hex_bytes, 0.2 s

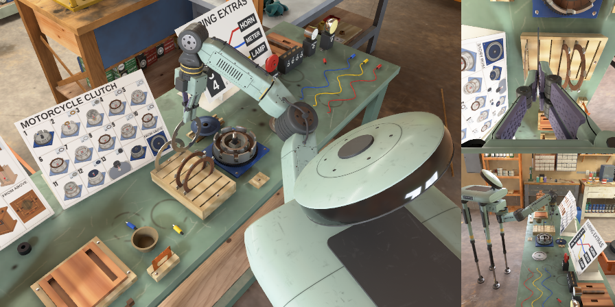R -140 795 937, -14 98 -15, 75 1 -66, 1. Base. Camera 1837, -1 72 70, 100 1 0

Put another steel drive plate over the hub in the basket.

A278606C68E27F1796FFE800800800
